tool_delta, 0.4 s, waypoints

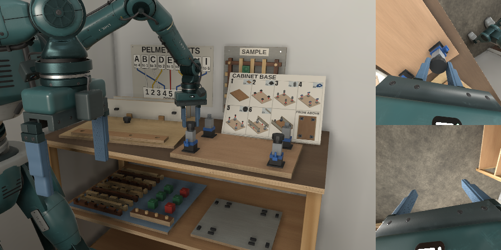R -160 189 424, 0 100 0, 36 0 93, 110. L 9 337 1153, 0 100 0, -98 0 -22, 39. Base. Camera 462, 0 29 96, 100 0 0

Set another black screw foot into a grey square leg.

R500501500500500500500 L500500503500500464510 B500500500
